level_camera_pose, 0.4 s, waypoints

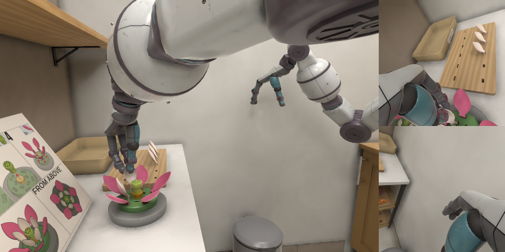R 354 129 1071, 0 100 0, -66 0 75, 119, tips 21 -14 152, 30 130 154, 6 130 155. L -172 235 593, 9 99 -11, 73 -14 -67, 0, tips 22 -49 153, 34 -66 155, 9 -67 154. Base. Camera 1151, -1 21 98, 100 2 0
R588532518500600500434500575119t500500500i500500500m500500500 L457559398509599489573486433000t500500500i500500500m500500500 B500500500

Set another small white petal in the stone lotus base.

R588532518501600500434500575119 L457560398t502491497i498506498m499503499
